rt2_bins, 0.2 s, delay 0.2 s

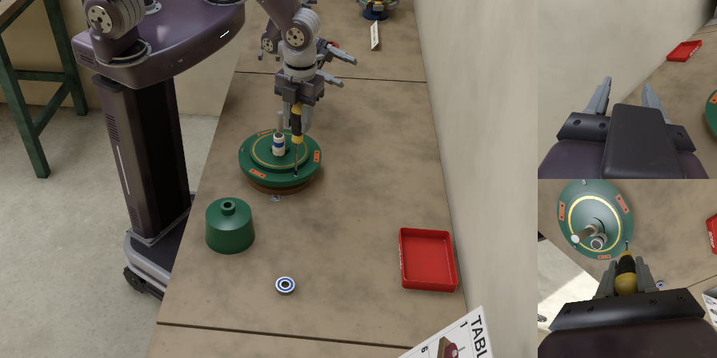R 491 -94 221, 0 -1 -100, 100 7 0, 30. L 463 164 214, 100 -6 -7, -9 -76 -64, 56. Base. Camera 1015 -925 944, -44 60 -67, 81 58 -1

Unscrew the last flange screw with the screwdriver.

0 128 128 127 128 128 127 199 128 128 128 128 128 128 104 128 128 128
